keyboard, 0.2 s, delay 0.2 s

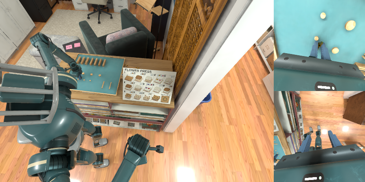R 15 709 88, 0 100 0, 20 0 -98, 58. L -535 1073 802, 0 100 0, 7 0 100, 12. Base. Camera 1952, 1 85 52, 100 -1 0

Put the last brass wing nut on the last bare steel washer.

L> d1 r23 x4
